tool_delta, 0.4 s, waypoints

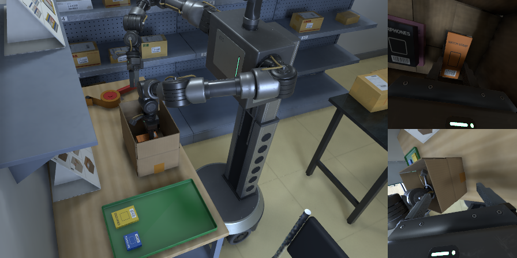R -230 883 1229, 6 81 -59, -33 57 75, 110. L -147 1077 1080, 0 100 0, -40 0 92, 44. Base. Camera 1123, 4 68 73, 100 -6 0

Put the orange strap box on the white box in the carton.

R500500500 L500500506500500500511 B500500500
